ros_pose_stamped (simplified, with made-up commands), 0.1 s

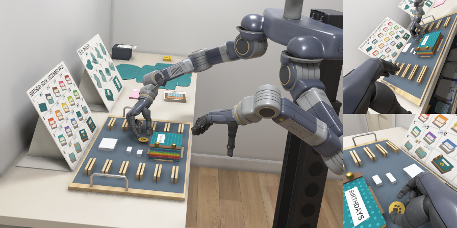R 506 -118 50, -20 51 -84, 93 36 0, 17, tips 15 25 124, 15 69 125, 6 44 74, -9 41 66, -22 39 59. L 376 324 207, 14 -21 -97, -54 80 -26, 96, tips 15 12 123, 21 -106 124, 4 -106 125, -13 -107 122, -28 -104 102. Base. Camera 835 1600 763, -23 -91 -34, -97 22 7
right_pose: {position: {x: 0.5064, y: -0.1179, z: 0.0505}, orientation: {x: -0.543, y: -0.789, z: -0.161, w: 0.237}}
right_gripper: {position: 0.0166}
right_thumb: {thumb_x: 0.0150, thumb_y: 0.0248, thumb_z: 0.1240}
right_index: {index_x: 0.0151, index_y: 0.0691, index_z: 0.1254}
right_middle: {middle_x: 0.0065, middle_y: 0.0438, middle_z: 0.0742}
right_ring: {ring_x: -0.0095, ring_y: 0.0407, ring_z: 0.0662}
right_little: {little_x: -0.0215, little_y: 0.0394, little_z: 0.0591}
left_pose: {position: {x: 0.3756, y: 0.3239, z: 0.2068}, orientation: {x: -0.288, y: 0.949, z: -0.124, w: 0.036}}
left_gripper: {position: 0.0960}
left_thumb: {thumb_x: 0.0150, thumb_y: 0.0120, thumb_z: 0.1231}
left_index: {index_x: 0.0211, index_y: -0.1057, index_z: 0.1242}
left_middle: {middle_x: 0.0040, middle_y: -0.1062, middle_z: 0.1253}
left_ring: {ring_x: -0.0125, ring_y: -0.1069, ring_z: 0.1215}
left_little: {little_x: -0.0281, little_y: -0.1044, little_z: 0.1022}
base: {forward: 0.0000, left: 0.0000, turn_left: 0.000}

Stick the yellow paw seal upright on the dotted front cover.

right_pose: {position: {x: 0.5058, y: -0.1182, z: 0.0466}, orientation: {x: -0.542, y: -0.790, z: -0.161, w: 0.237}}
right_gripper: {position: 0.0167}
right_thumb: {thumb_x: 0.0152, thumb_y: 0.0247, thumb_z: 0.1241}
right_index: {index_x: 0.0149, index_y: 0.0688, index_z: 0.1254}
right_middle: {middle_x: 0.0065, middle_y: 0.0439, middle_z: 0.0744}
right_ring: {ring_x: -0.0095, ring_y: 0.0407, ring_z: 0.0663}
right_little: {little_x: -0.0213, little_y: 0.0395, little_z: 0.0587}
left_pose: {position: {x: 0.3754, y: 0.3240, z: 0.2070}, orientation: {x: -0.287, y: 0.949, z: -0.124, w: 0.036}}
left_thumb: {thumb_x: 0.0150, thumb_y: 0.0119, thumb_z: 0.1231}
base: {forward: -0.0001, left: -0.0001, turn_left: 0.000}
